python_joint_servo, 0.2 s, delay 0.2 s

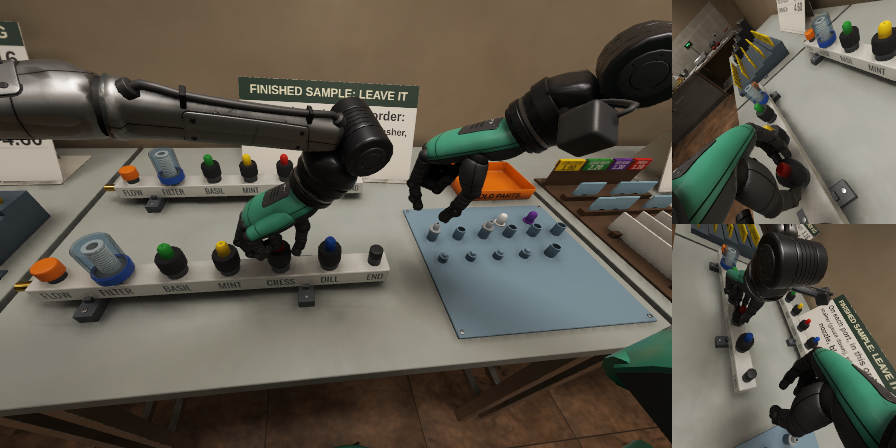R joints 74 103 -46 137 106 -62 4, 371 -261 174, 0 0 -100, 82 57 0, 13, tips 15 27 124, 15 66 125, 6 44 74, -10 40 66, -22 39 60. L joints 118 -2 -104 89 96 -110 158, 427 -44 94, 0 -1 -100, -31 -95 1, 38, tips 15 -20 124, 24 -73 125, 5 -73 125, -10 -43 56, -22 -42 51. Torso joints 220. Base. Head -19 36. Camera 149 -29 408, 67 -26 -69, -32 -95 5
right.servo_j([1.293, 1.790, -0.802, 2.399, 1.852, -1.089, 0.069])
right.gripper.move(0.013)
right.move_thumb(0.015, 0.027, 0.124)
right.move_index(0.015, 0.066, 0.125)
right.move_middle(0.006, 0.044, 0.074)
right.move_ring(-0.010, 0.040, 0.066)
right.move_little(-0.022, 0.039, 0.060)
left.servo_j([2.052, -0.037, -1.817, 1.552, 1.675, -1.927, 2.753])
left.gripper.move(0.038)
left.move_thumb(0.015, -0.020, 0.124)
left.move_index(0.024, -0.073, 0.125)
left.move_middle(0.005, -0.073, 0.125)
left.move_ring(-0.010, -0.043, 0.056)
left.move_little(-0.022, -0.042, 0.051)
torso.move(0.220)
base.move(0.000, 0.000, 0.000)
head.move(-0.330, 0.620)

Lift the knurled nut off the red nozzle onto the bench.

right.servo_j([1.294, 1.788, -0.799, 2.398, 1.852, -1.092, 0.071])
right.move_little(-0.021, 0.039, 0.060)
left.servo_j([2.178, 0.166, -1.867, 1.937, 1.385, -1.571, 2.179])
left.gripper.move(0.045)
left.move_thumb(0.015, -0.017, 0.124)
left.move_index(0.024, -0.076, 0.125)
left.move_middle(0.006, -0.077, 0.125)
left.move_ring(-0.010, -0.042, 0.063)
left.move_little(-0.021, -0.040, 0.057)
